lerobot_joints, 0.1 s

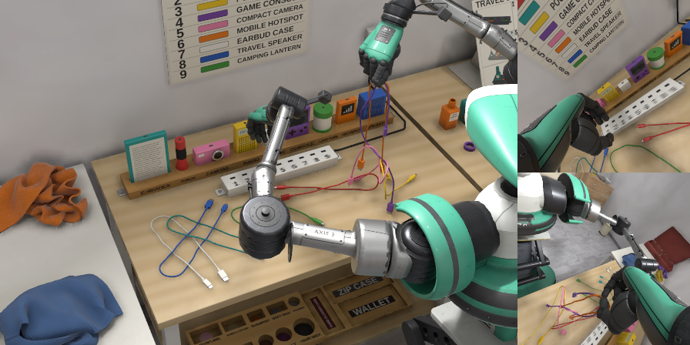R joints 123 7 -81 52 137 -99 -62, 483 56 373, 0 -1 -100, -51 86 -1, 0, tips 17 40 107, 19 52 108, 6 45 63, -10 43 56, -22 42 51. L joints 108 64 -87 103 71 -71 41, 588 277 195, 0 1 -100, -100 0 0, 24, tips 15 -28 124, 21 -66 126, 4 -67 125, -12 -67 122, -28 -69 109. Torso joints 200. Base. Camera -632 865 1324, 67 -30 -67, -41 -91 1
{"right_j1.pos": 123.5, "right_j2.pos": 7.4, "right_j3.pos": -80.7, "right_j4.pos": 51.8, "right_j5.pos": 136.5, "right_j6.pos": -98.9, "right_j7.pos": -62.1, "right_grip.pos": 0, "right_thumb_x.pos": 17.2, "right_thumb_y.pos": 39.6, "right_thumb_z.pos": 106.7, "right_index_x.pos": 19.0, "right_index_y.pos": 52.4, "right_index_z.pos": 107.6, "right_middle_x.pos": 6.4, "right_middle_y.pos": 44.7, "right_middle_z.pos": 62.7, "right_ring_x.pos": -10.0, "right_ring_y.pos": 42.7, "right_ring_z.pos": 56.0, "right_little_x.pos": -21.9, "right_little_y.pos": 41.6, "right_little_z.pos": 50.9, "left_j1.pos": 108.3, "left_j2.pos": 64.2, "left_j3.pos": -87.1, "left_j4.pos": 102.8, "left_j5.pos": 71.5, "left_j6.pos": -70.5, "left_j7.pos": 41.1, "left_grip.pos": 25, "left_thumb_x.pos": 15.2, "left_thumb_y.pos": -27.6, "left_thumb_z.pos": 124.1, "left_index_x.pos": 20.9, "left_index_y.pos": -66.2, "left_index_z.pos": 125.6, "left_middle_x.pos": 4.1, "left_middle_y.pos": -66.8, "left_middle_z.pos": 124.9, "left_ring_x.pos": -12.4, "left_ring_y.pos": -67.3, "left_ring_z.pos": 121.6, "left_little_x.pos": -27.7, "left_little_y.pos": -68.7, "left_little_z.pos": 109.5, "t1.pos": 199.7, "forward.pos": 0.0, "left.pos": 0.0, "turn_left.pos": 0.0}

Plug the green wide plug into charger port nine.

{"right_j1.pos": 123.5, "right_j2.pos": 7.4, "right_j3.pos": -80.7, "right_j4.pos": 51.8, "right_j5.pos": 136.6, "right_j6.pos": -98.9, "right_j7.pos": -62.1, "right_grip.pos": 0, "right_thumb_x.pos": 19.7, "right_thumb_y.pos": 52.5, "right_thumb_z.pos": 98.7, "right_index_x.pos": 22.0, "right_index_y.pos": 40.5, "right_index_z.pos": 99.8, "right_middle_x.pos": 6.3, "right_middle_y.pos": 44.4, "right_middle_z.pos": 63.4, "right_ring_x.pos": -10.1, "right_ring_y.pos": 43.0, "right_ring_z.pos": 55.9, "right_little_x.pos": -21.5, "right_little_y.pos": 41.6, "right_little_z.pos": 50.9, "left_j1.pos": 108.3, "left_j2.pos": 64.2, "left_j3.pos": -87.1, "left_j4.pos": 102.8, "left_j5.pos": 71.5, "left_j6.pos": -70.5, "left_j7.pos": 41.1, "left_grip.pos": 25, "left_thumb_x.pos": 15.3, "left_thumb_y.pos": -27.0, "left_thumb_z.pos": 124.6, "left_index_x.pos": 20.9, "left_index_y.pos": -66.4, "left_index_z.pos": 125.3, "left_middle_x.pos": 4.1, "left_middle_y.pos": -66.9, "left_middle_z.pos": 124.9, "left_ring_x.pos": -12.4, "left_ring_y.pos": -67.6, "left_ring_z.pos": 121.7, "left_little_x.pos": -27.6, "left_little_y.pos": -68.5, "left_little_z.pos": 109.5, "t1.pos": 199.7, "forward.pos": 0.0, "left.pos": 0.0, "turn_left.pos": 0.0}
